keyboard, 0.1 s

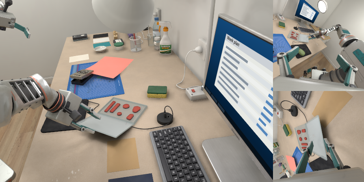R -202 507 585, 39 83 40, -39 54 -75, 45. L -590 245 926, 57 29 -77, -65 -43 -63, 144. Camera 582, -4 54 84, 100 7 0

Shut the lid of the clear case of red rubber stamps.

R> d4 r11 w7 k1 j1
